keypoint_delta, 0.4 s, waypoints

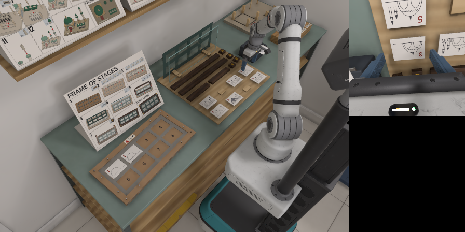R 438 1065 1229, 0 100 0, -70 0 -72, 93. Base. Camera 1129, 2 78 62, 100 -2 0

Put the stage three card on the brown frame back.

R496533498500500501501500500 B500500500
